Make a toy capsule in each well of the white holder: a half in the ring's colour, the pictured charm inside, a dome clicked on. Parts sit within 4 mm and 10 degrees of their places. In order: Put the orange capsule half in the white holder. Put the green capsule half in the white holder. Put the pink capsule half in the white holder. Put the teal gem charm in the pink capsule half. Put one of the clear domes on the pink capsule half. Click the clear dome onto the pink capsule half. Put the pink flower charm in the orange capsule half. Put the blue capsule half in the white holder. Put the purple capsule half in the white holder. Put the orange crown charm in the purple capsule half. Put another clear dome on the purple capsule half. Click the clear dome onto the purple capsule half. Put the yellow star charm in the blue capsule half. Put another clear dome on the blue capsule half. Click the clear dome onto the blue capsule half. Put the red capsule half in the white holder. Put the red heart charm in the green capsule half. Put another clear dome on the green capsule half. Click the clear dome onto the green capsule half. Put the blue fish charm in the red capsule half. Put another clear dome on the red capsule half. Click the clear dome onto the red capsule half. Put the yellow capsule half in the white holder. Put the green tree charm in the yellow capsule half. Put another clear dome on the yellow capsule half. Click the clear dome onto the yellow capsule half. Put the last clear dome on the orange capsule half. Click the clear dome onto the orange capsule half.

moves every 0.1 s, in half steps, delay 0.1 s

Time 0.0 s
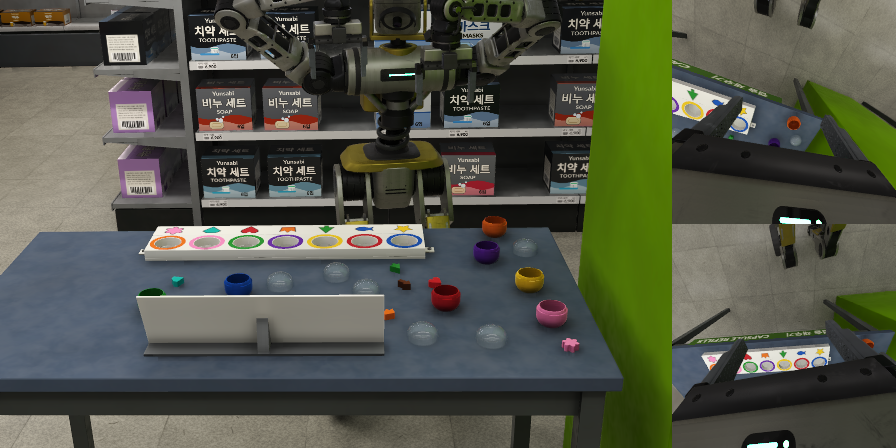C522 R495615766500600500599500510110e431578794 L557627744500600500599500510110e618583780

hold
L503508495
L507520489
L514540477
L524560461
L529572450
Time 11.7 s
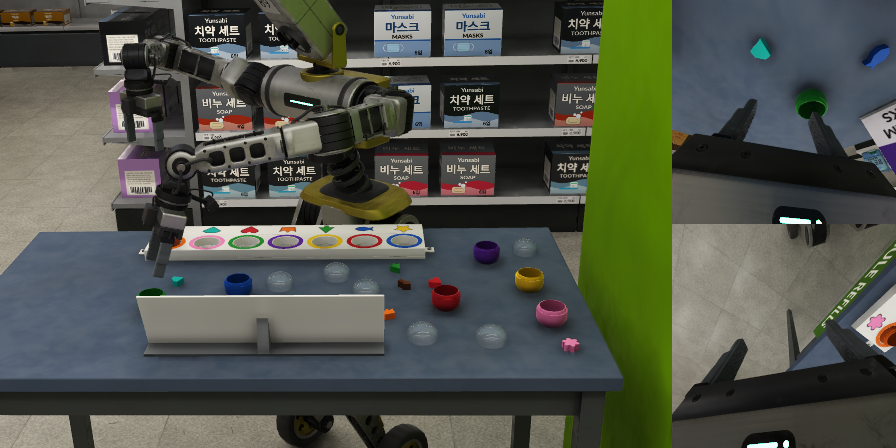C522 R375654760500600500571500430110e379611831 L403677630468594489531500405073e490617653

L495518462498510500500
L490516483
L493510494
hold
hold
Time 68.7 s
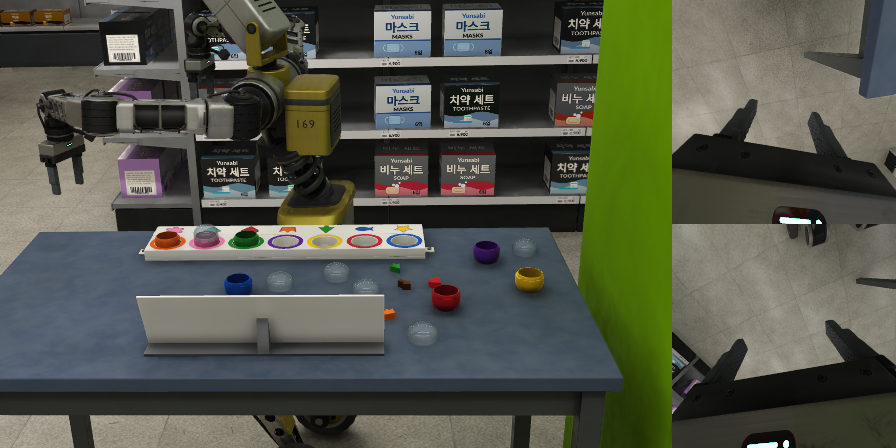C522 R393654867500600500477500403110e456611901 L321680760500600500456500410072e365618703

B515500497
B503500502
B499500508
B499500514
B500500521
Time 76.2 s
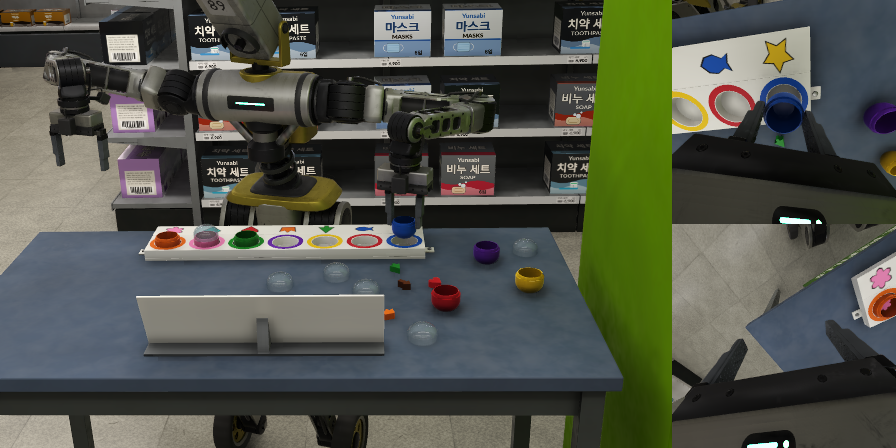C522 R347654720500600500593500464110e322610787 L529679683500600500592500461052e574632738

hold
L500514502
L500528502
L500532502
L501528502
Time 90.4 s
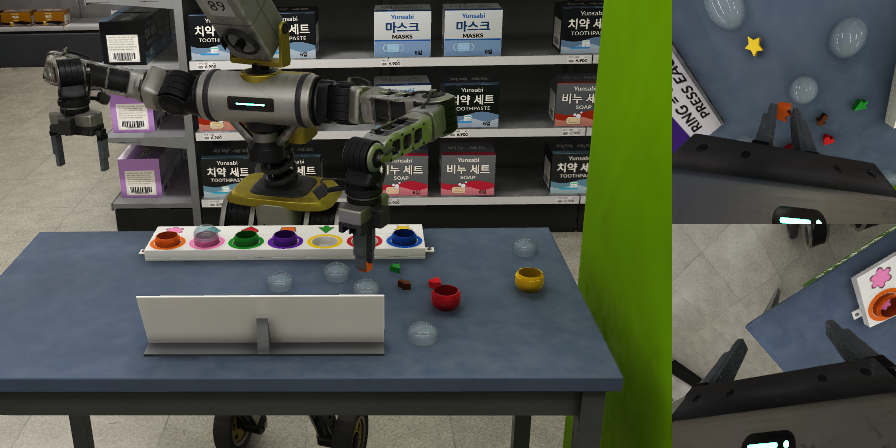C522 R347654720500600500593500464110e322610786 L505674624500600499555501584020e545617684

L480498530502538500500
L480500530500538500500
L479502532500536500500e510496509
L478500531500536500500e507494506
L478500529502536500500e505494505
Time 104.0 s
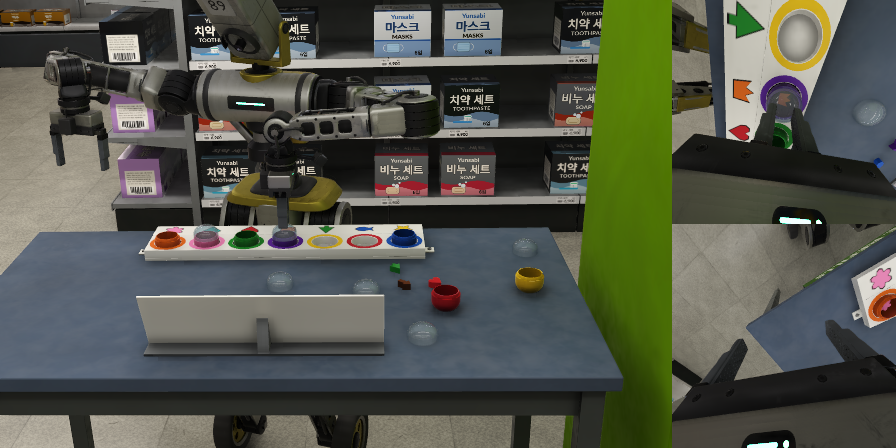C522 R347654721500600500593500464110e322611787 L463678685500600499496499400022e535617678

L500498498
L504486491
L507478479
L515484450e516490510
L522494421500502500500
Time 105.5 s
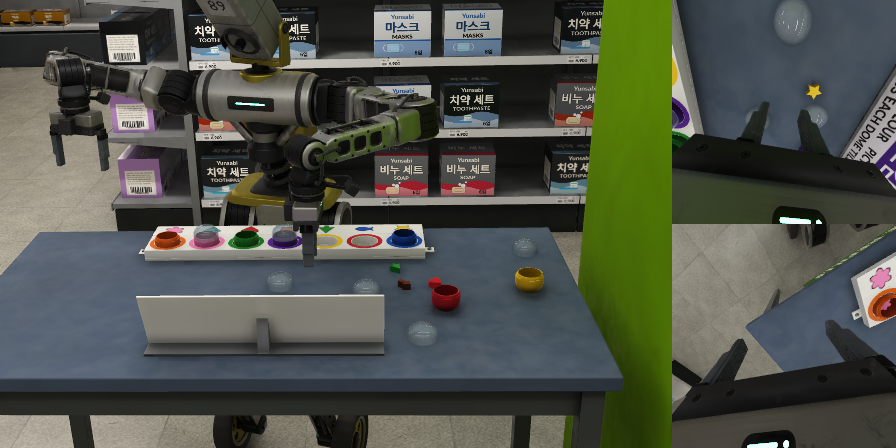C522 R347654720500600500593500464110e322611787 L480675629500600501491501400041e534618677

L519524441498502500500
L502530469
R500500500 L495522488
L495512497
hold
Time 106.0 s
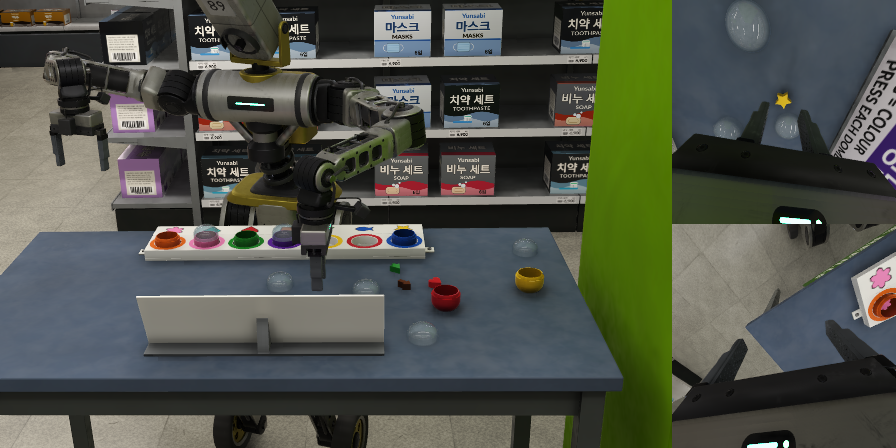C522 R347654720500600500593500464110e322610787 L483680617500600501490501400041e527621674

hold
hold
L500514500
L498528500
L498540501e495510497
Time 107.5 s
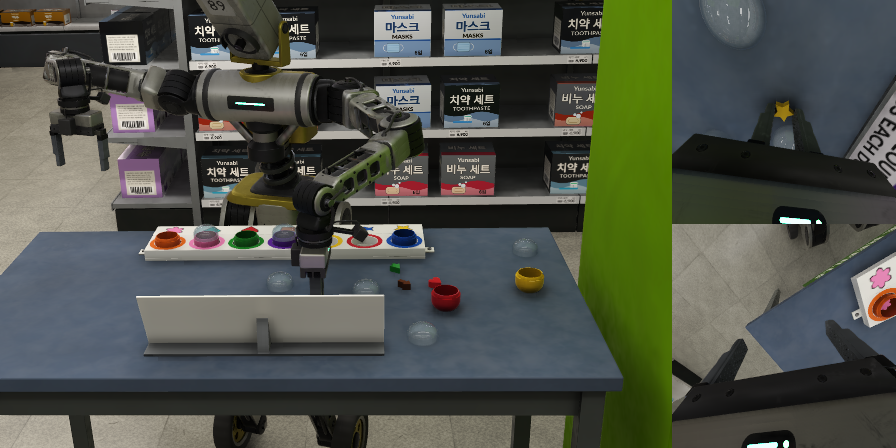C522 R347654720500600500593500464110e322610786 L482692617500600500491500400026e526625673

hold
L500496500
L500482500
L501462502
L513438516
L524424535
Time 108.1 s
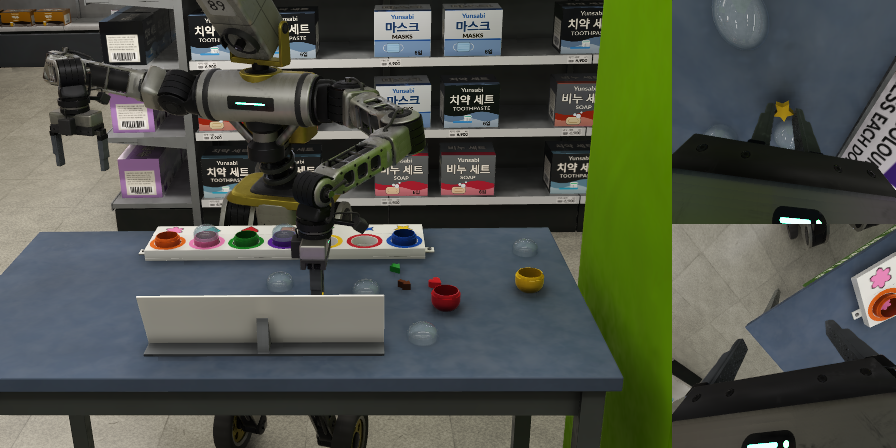C522 R347654720500600500593500464110e322610786 L483686618500600500491500400026e527624674

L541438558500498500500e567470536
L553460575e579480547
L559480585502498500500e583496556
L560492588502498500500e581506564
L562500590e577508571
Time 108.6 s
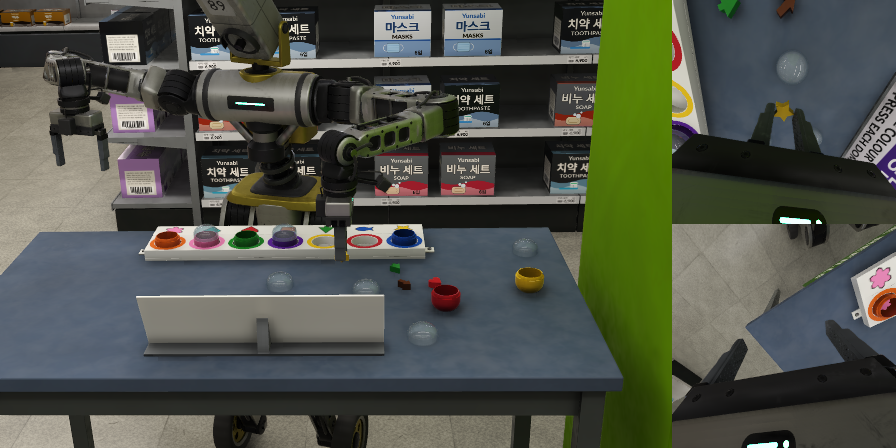C522 R347654720500600500593500464110e322610786 L496674636500600499493499400026e546618684

L562502590502498500500
L562500590
L562502590502498499500
L562502590502498499500
L562502588
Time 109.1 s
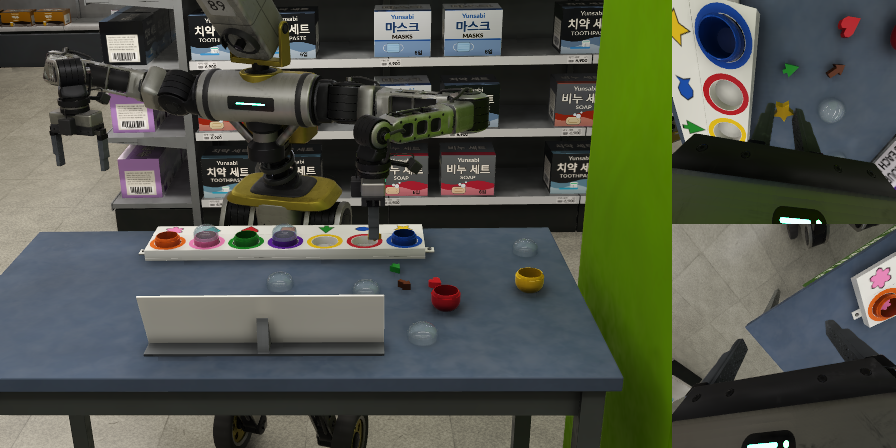C522 R347654720500600500593500464110e322610786 L513674661500600500494500400026e565622706

L562502588502498500500
L559504585
L545512565e515526586
L529518540e506522557
L514516518e501512527
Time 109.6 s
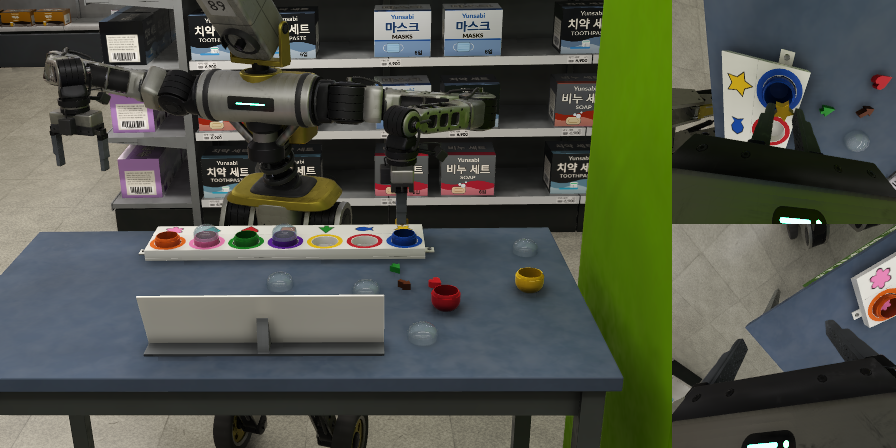C522 R347654720500600500593500464110e322611786 L527675681500600500496500400026e574630734

L505512505500498500500e501498511
Le500500502
hold
hold
L500502500
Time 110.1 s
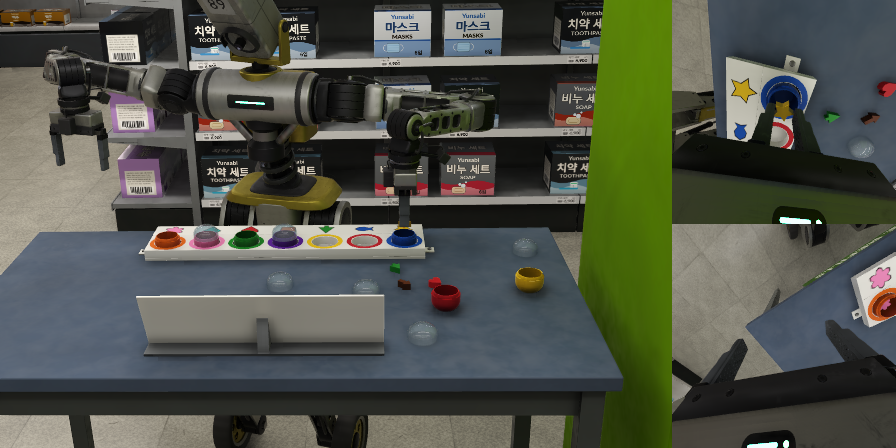C522 R347654720500600500593500464110e322610787 L528677683500600500496500400026e574631738

L500502500
L500512498
L500522498
L500524498
L500520498
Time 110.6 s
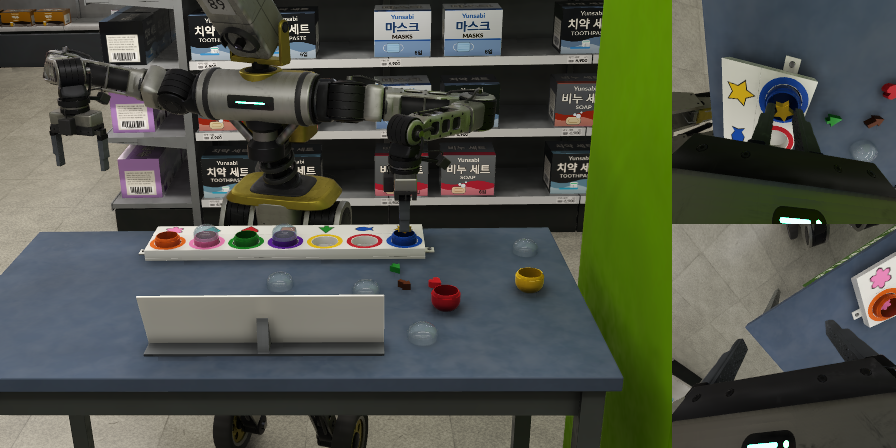C522 R347654720500600500593500464110e322610787 L528681683500600500496500400026e574631738

L500512500
L500506500500500500512
hold
hold
hold
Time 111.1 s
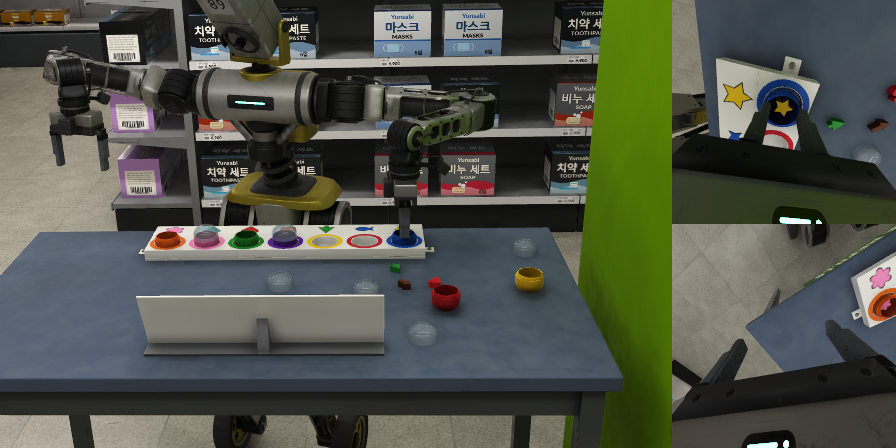C522 R347654720500600500593500464110e322610787 L529683682500600500496500400038e574630738

L500500500500500500520
hold
L500500500500500500514
hold
hold
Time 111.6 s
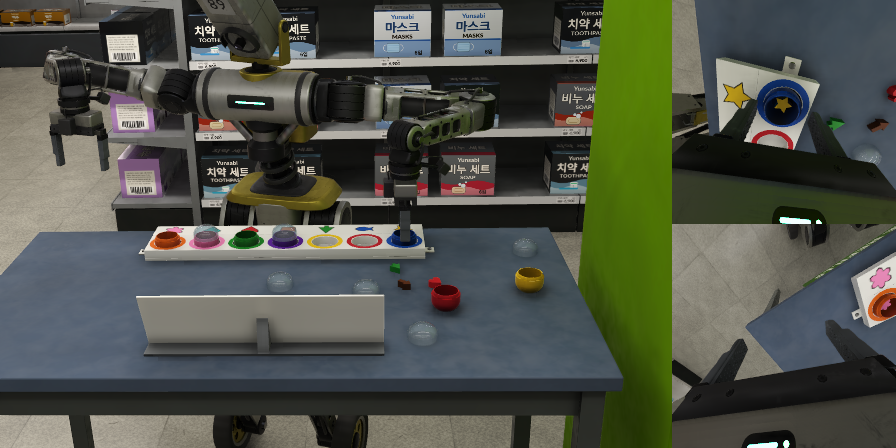C522 R347654720500600500593500464110e322610787 L529683682500600500496500400072e574630738

hold
L504484499
L516468500
L550470498
L586482495
L605492494e500514549
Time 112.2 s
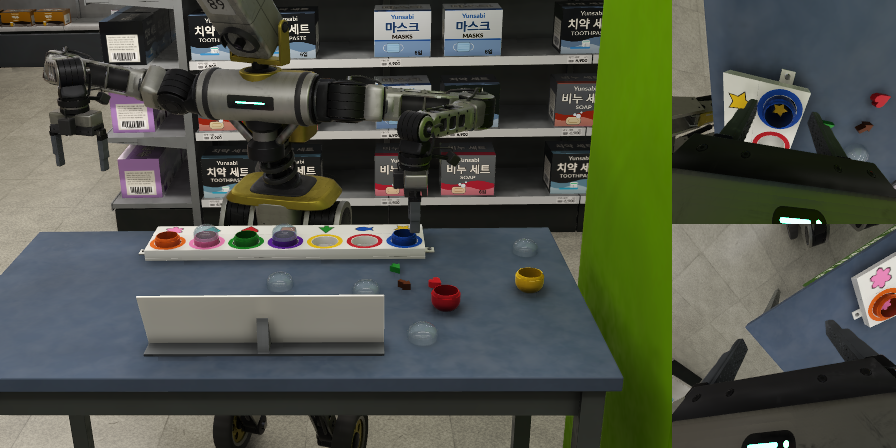C522 R347654720500600500593500464110e322610787 L536678682500600500496500400072e574631741

L611498493e497516536
L611500493
L609500493
L611500493
L611500493e500500500
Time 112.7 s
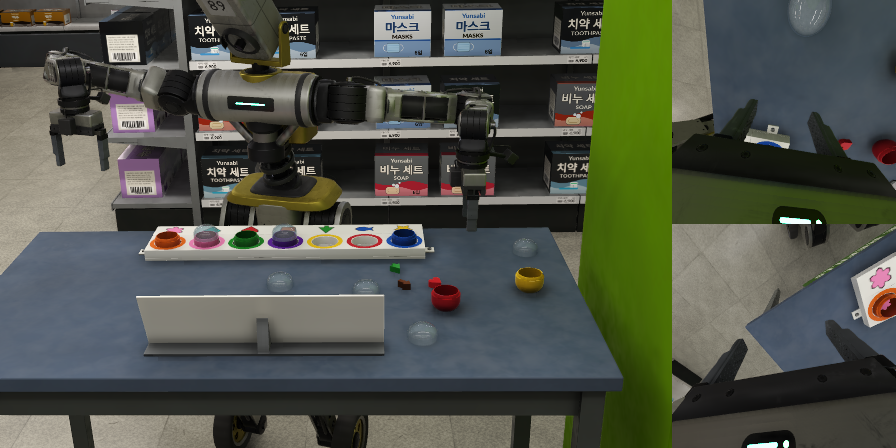C522 R347654720500600500593500464110e322610786 L566677680499600501496501400072e574633750

L609502495e501504490
L605504494
L580512494
L549518494
L521516497
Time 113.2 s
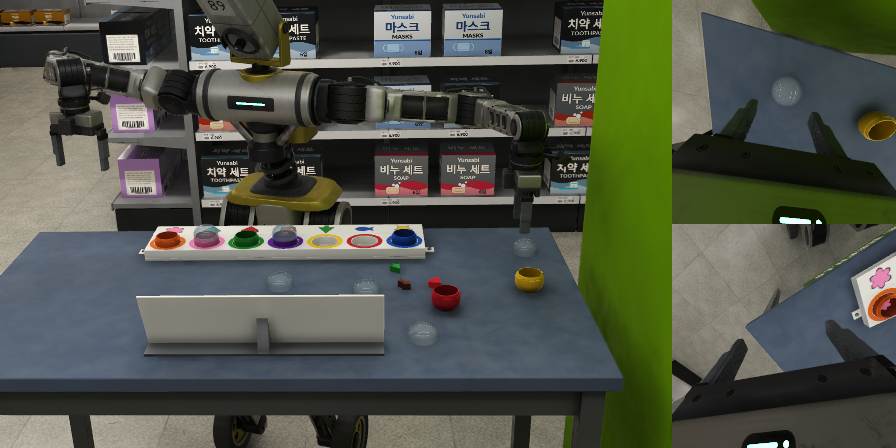C522 R347654720500600500593500464110e322610786 L592679678499600501496501400072e574632748

L505512497
hold
hold
L498500500
hold
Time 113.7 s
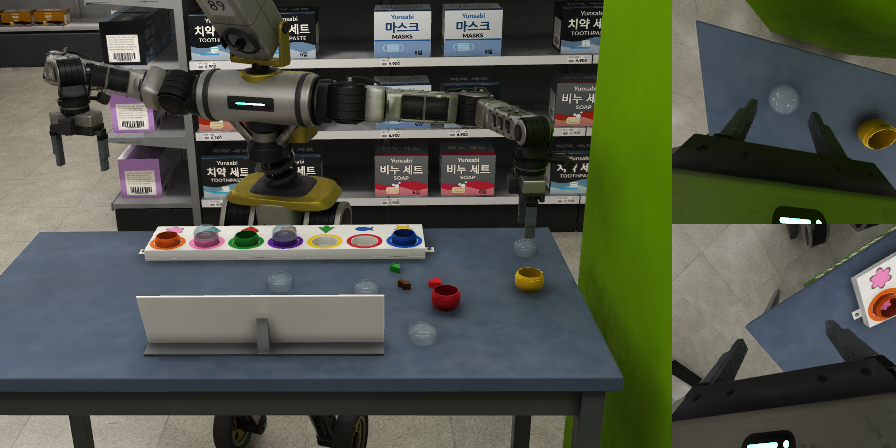C522 R347654720500600500593500464110e322610786 L594681678500600500496500400072e574632747

L500502500
L500514500
L500528500
L500542500
L500550500
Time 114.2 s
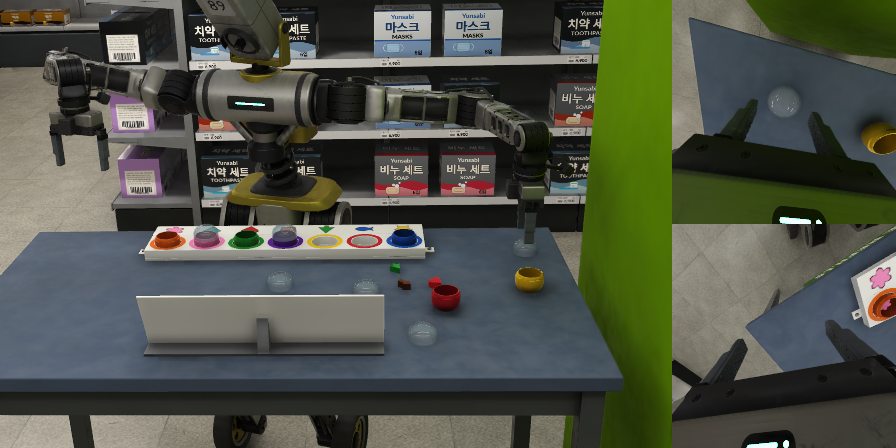C522 R347654720500600500593500464110e322610786 L593685678500600500496500400072e574632747

L500540500
L500524500
L498514500e500506500
L498508500e500506500
L500502498e498508500
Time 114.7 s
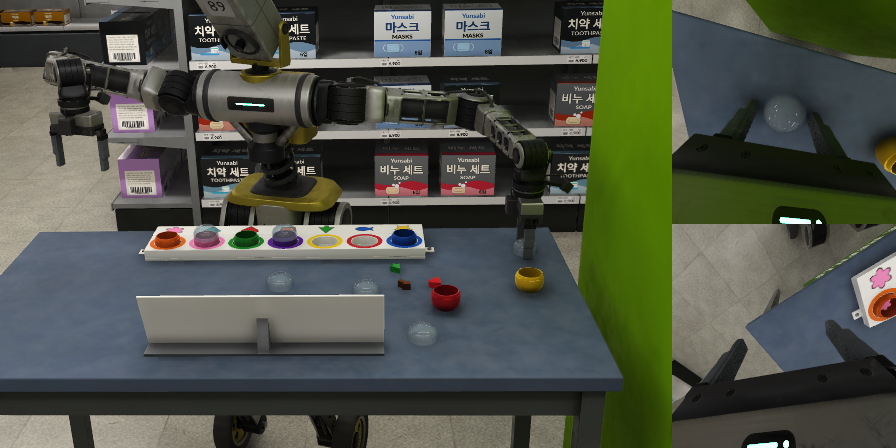C522 R347654720500600500593500464110e322611786 L593693678500600501496500400072e574633747

L500500498500500500478e498504500
L500500500e500498500
hold
hold
L500498500
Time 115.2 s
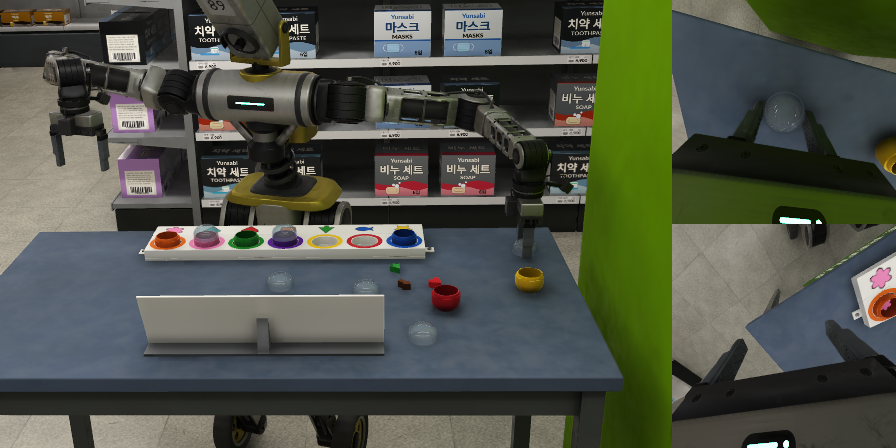C522 R347654720500600500593500464110e322610787 L593693678500600500496500400053e574634747

L500484500
L498464501
L483440502
L462426503
L435438504
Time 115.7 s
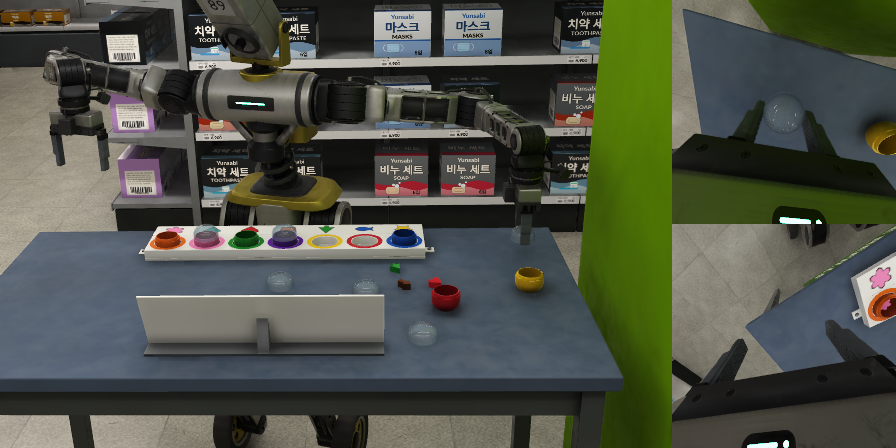C522 R347654720500600500593500464110e322610786 L591683678500600500496500400053e574633748

L412460506e498506514
L399478507e498512508
L395490506
L395498508
L395502508
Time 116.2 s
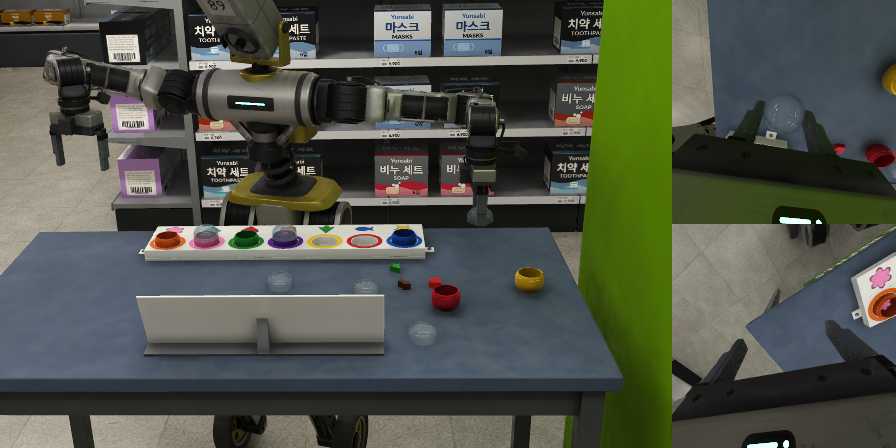C522 R347654720500600500593500464110e322610786 L566675680501600500496500400053e574633750

L393502508e503500482
L393502506e502500468
L395502506e501496457
L401504506e501492455
L426512506
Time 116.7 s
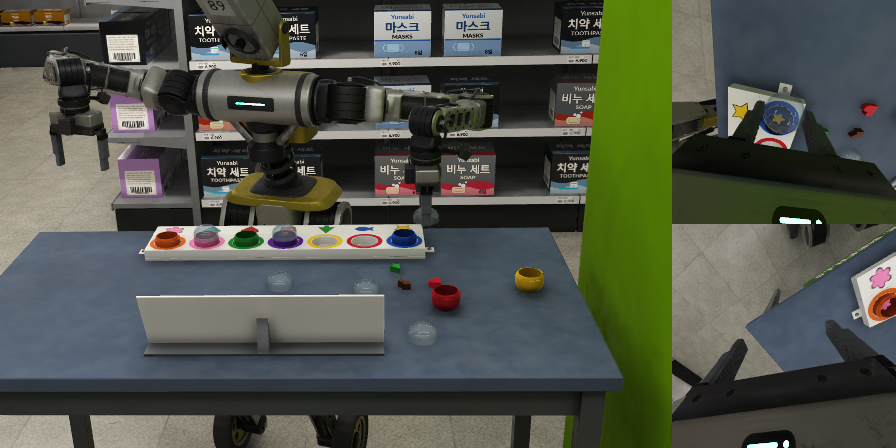C522 R347653720500600500593500464110e322610786 L537676682501600500496500400053e574632744

L454518503
L479516501
L494510500
L500506500
hold
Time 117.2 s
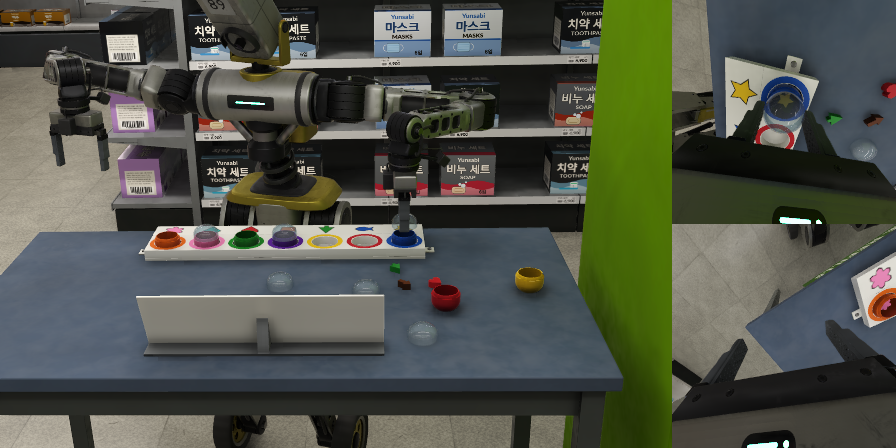C522 R347654720500600500593500464110e322610787 L528679683500600500496500400053e574630738

hold
hold
L500510500
L498522500
L500522500
L500516500
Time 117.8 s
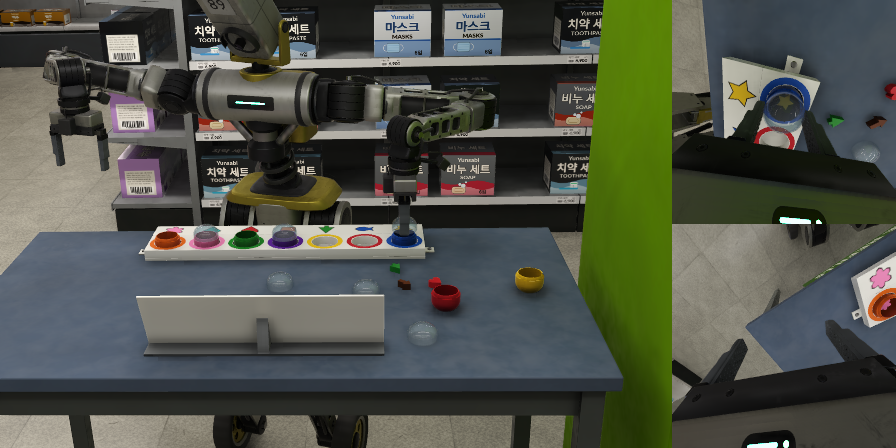C522 R347654720500600500593500464110e322610787 L528681683500600501496501400053e574630738

L500510500
L500506500500500500511
hold
hold
hold
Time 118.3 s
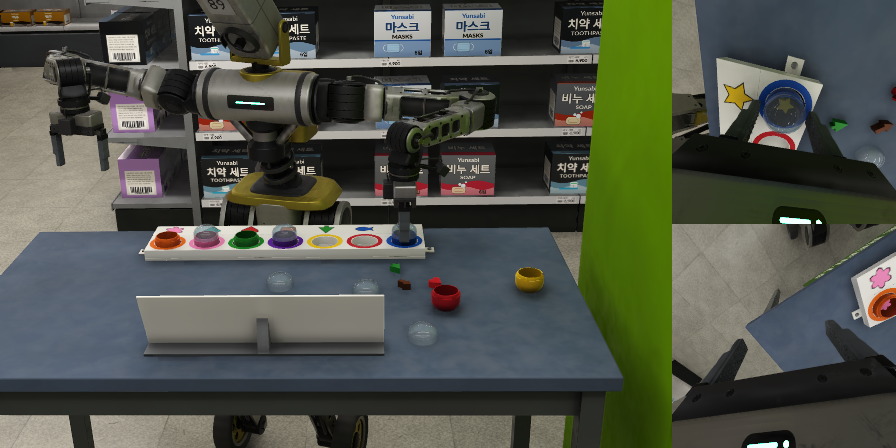C522 R347654720500600500593500464110e322610787 L528684683500600501496501400064e574630738

L500496500
L500480500
L500462500
L500460500
L500470500500500500460
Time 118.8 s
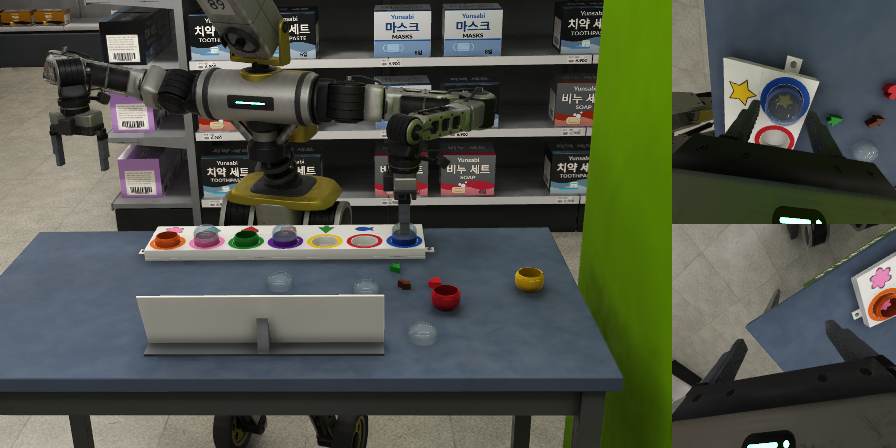C522 R347654720500600500593500464110e322610787 L528679683500600500496500400064e574630738

L500486498500500500460
L500500500500500500466
L500510500
L500516500
L500518500
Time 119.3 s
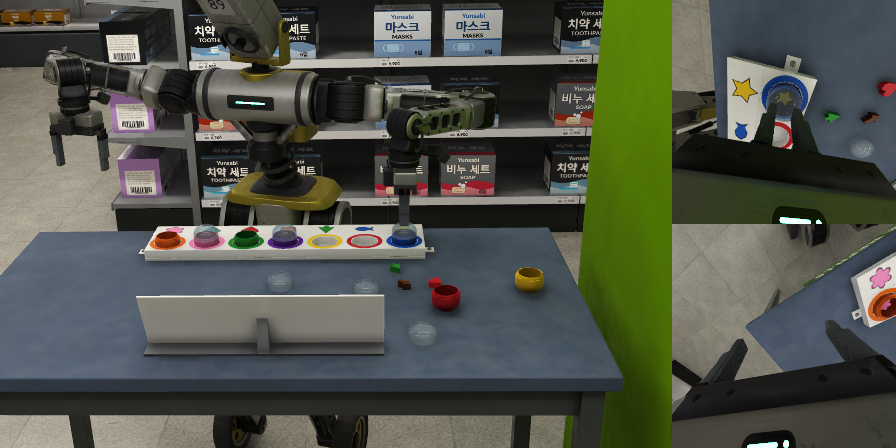C522 R347654720500600500593500464110e322610787 L528677683500600500496500400022e574630738

L500522500e500506502
L500526500
L502530500
L500532500
hold
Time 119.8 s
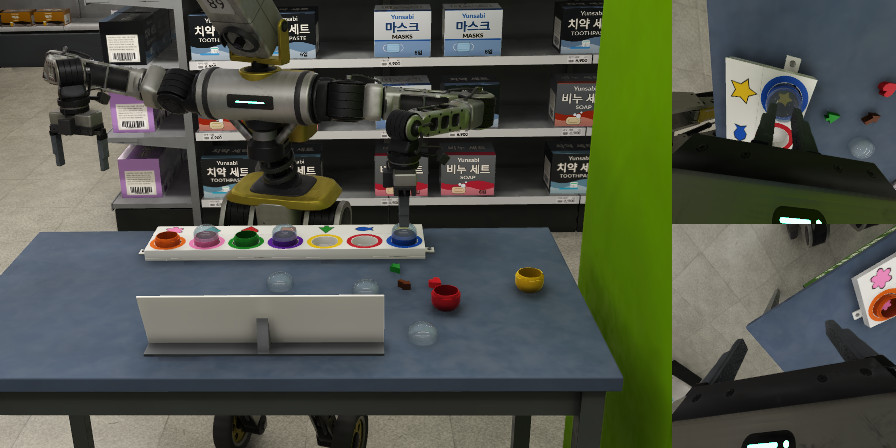C522 R347654720500600500593500464110e322610787 L528678683500600499496499400022e574630738

L500534500
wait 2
L500516500
L500498498
L501482496
L503468488
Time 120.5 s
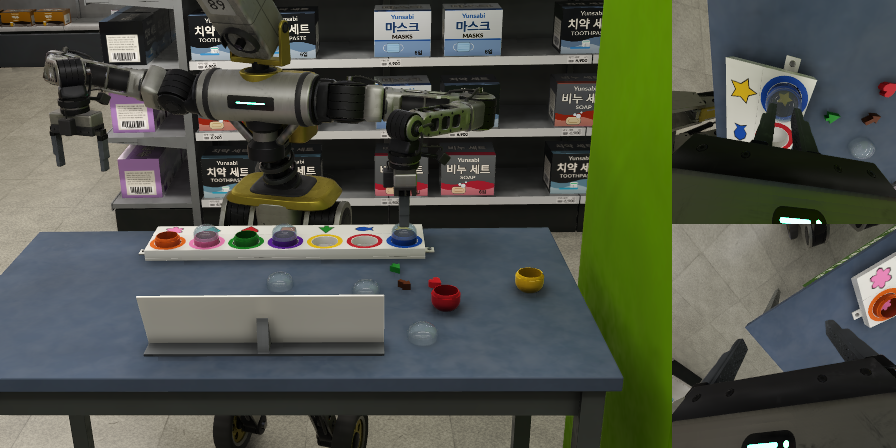C522 R348654720500600500593500464110e322610787 L528677683500600501496501400022e574630737

L509470457
L517480424
L522490405
L524496399498500500540
L524500399498500500540
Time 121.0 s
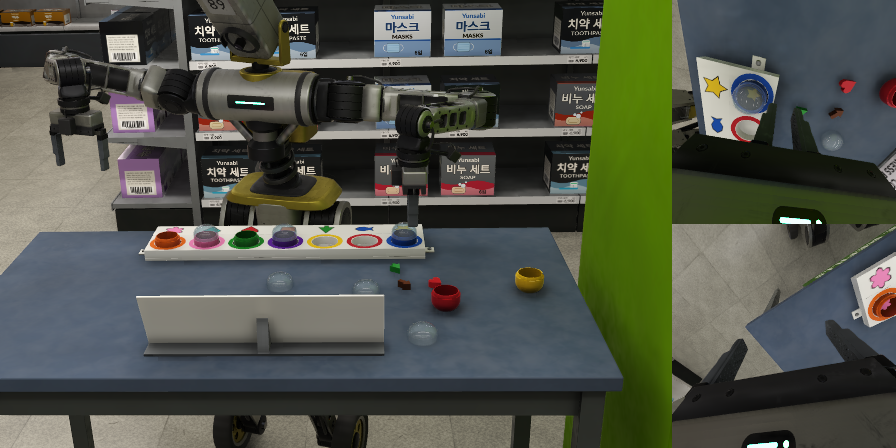C522 R347653720500600500593500464110e322610787 L532671665500600501496501400022e573627726

L524500399500500500540
L522500398500500500540
L522502398499500498540
L524502397499500498540
L526504399498500500534
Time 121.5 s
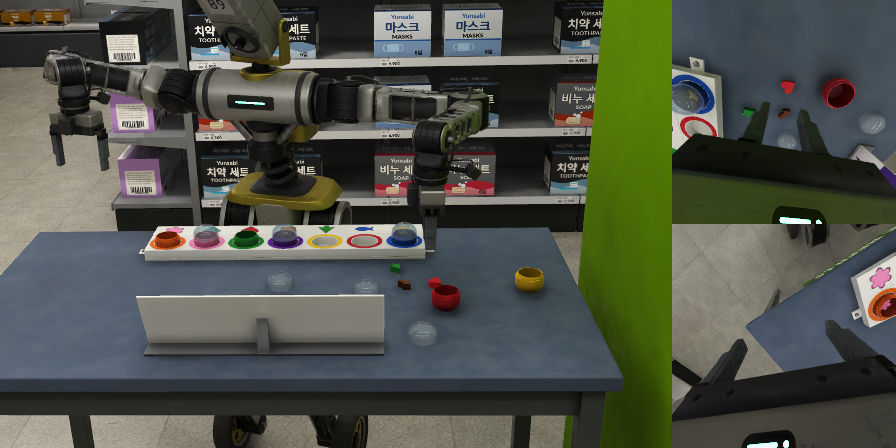C522 R347654720500600500593500464110e322610787 L538671638500600501496501400055e565622706

L528518406
L530532417
L518540445e458500456
L503538474e480504482
L496524491
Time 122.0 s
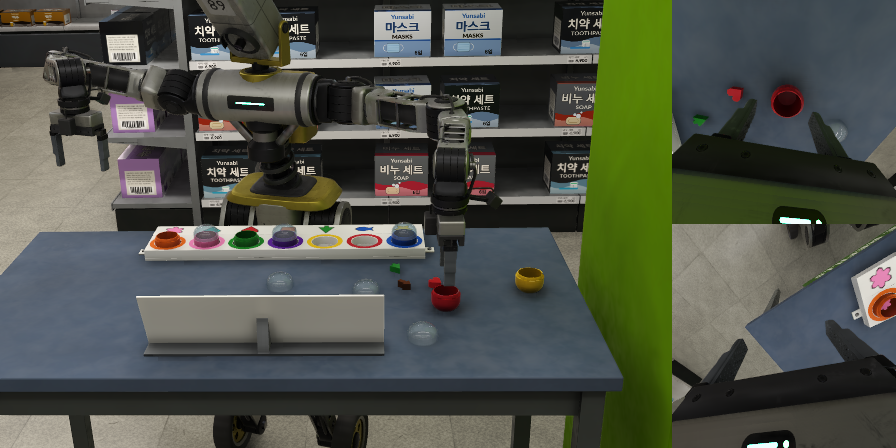C522 R347654720500600500593500464110e322610787 L544678617500600501496501400073e551621689

L497514497
L498506500
hold
hold
hold
L500516500
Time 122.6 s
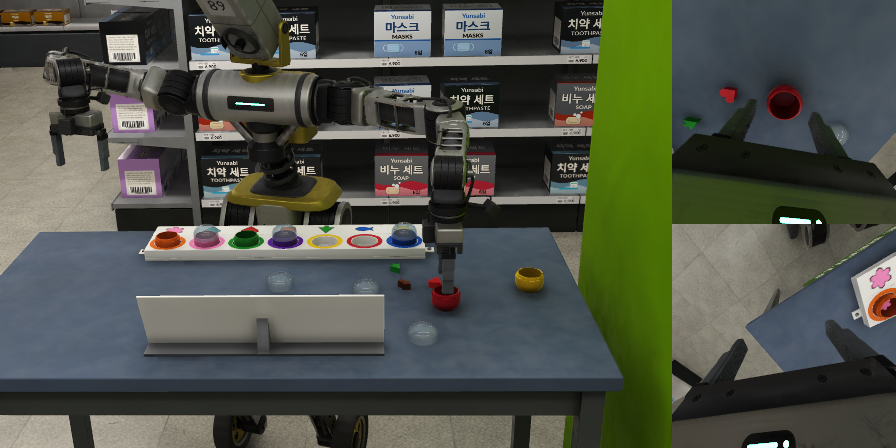C522 R347654720500600500593500464110e322610786 L543681616500600500496500400073e550622688

L500530500
L500532500
L500526500
L500516500
L500508500
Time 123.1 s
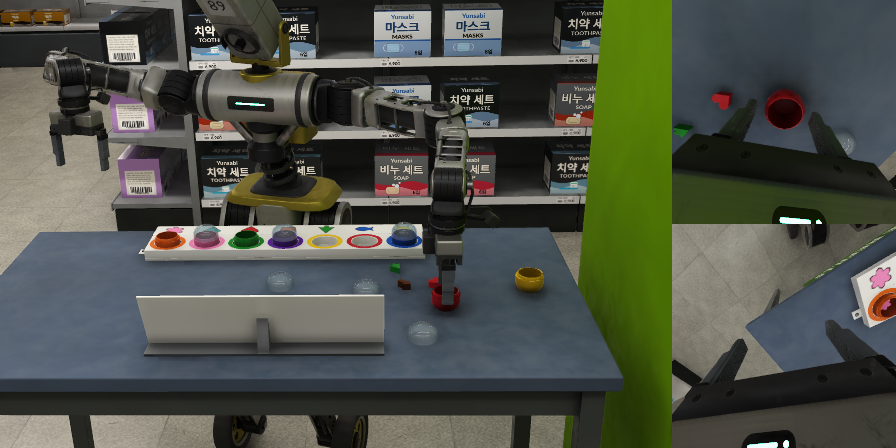C522 R347654720500600500593500464110e322610786 L543687616500600500496500400073e550625688

L500504500
hold
hold
L500500500500500500476
hold
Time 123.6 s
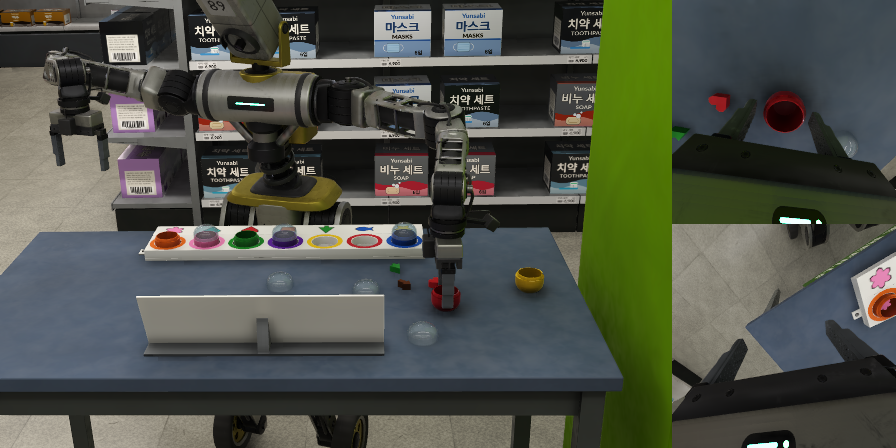C522 R347654720500600500593500464110e322610786 L543688616500600500496500400073e550625688

hold
hold
L500496500
L500482500
L497466503
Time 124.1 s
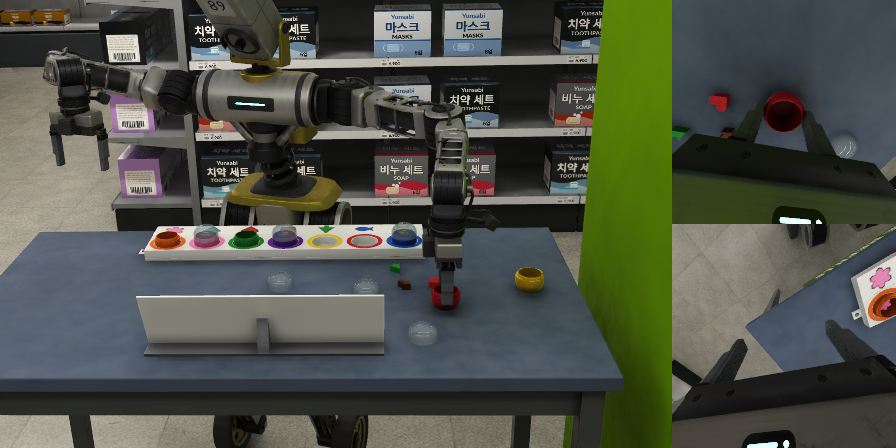C522 R347654720500600500593500464110e322610786 L543687616500600500496500400052e550625688

L489448520
L477438542
L465450565
L456472582
L451488589
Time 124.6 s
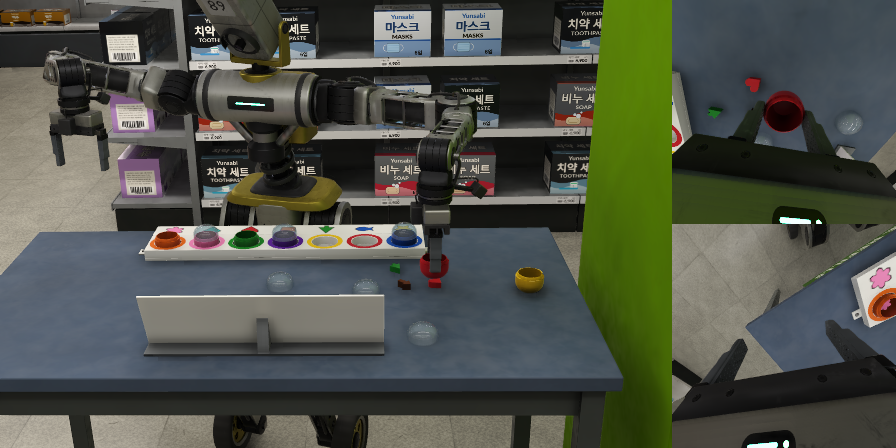C522 R347654720500600500593500464110e322610786 L537674627501600500496500400052e557622695

L450496590
L450500592
L450502592
L450504592
L448502592
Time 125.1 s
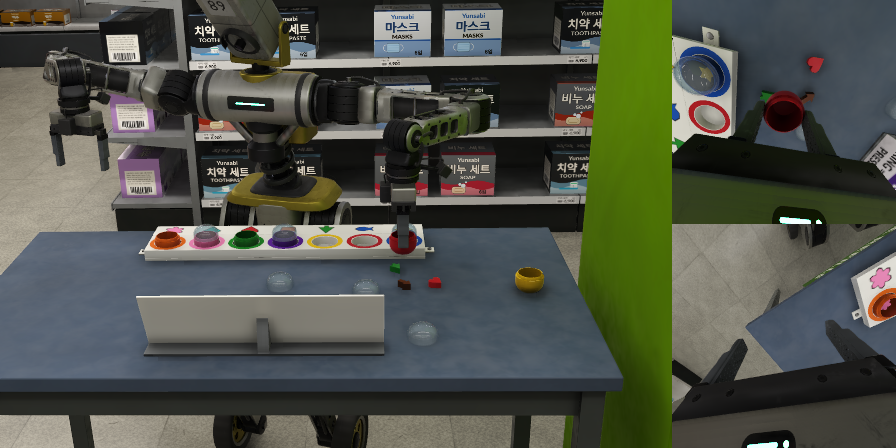C522 R347654720500600500593500464110e322610786 L524673652501600499496499400052e566624709

L448502592
L450502592
L450506590
L454510583
L466518559
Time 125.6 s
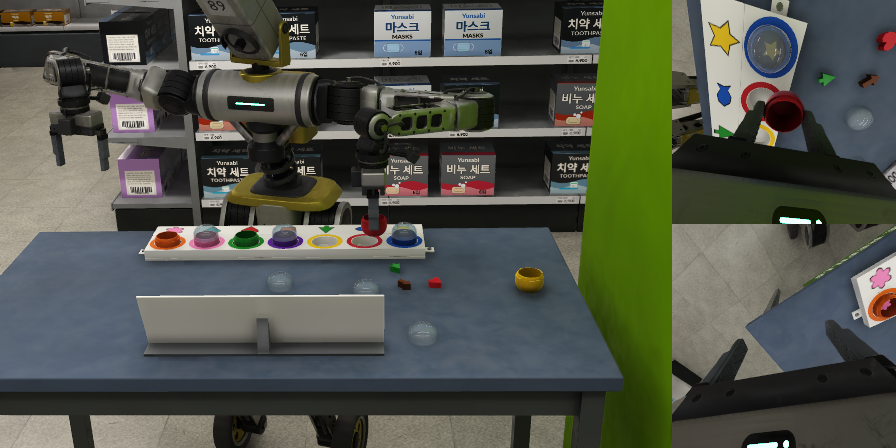C522 R347654720500600500593500464110e322610786 L510674677501600499496499400052e570625717

L481526534
L492524515
L497514503
hold
hold
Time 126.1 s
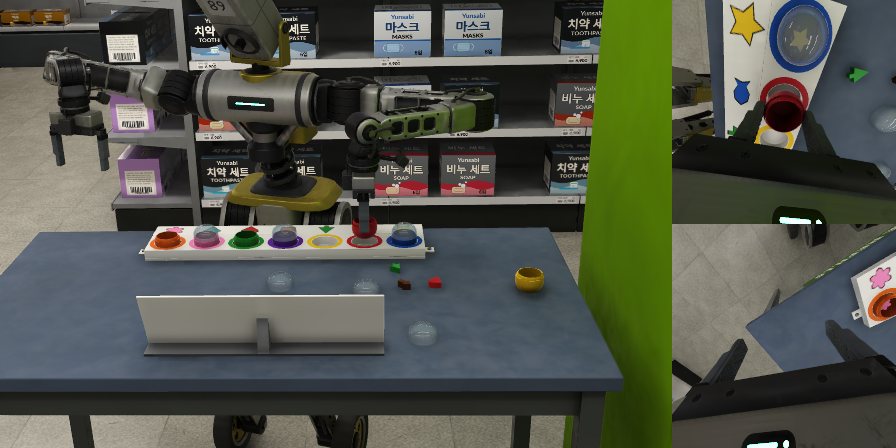C522 R347654720500600500593500464110e322610786 L507679684500600500496500400052e570625718

hold
L500514500
L502528500
L502532500
L500528500
L500518500
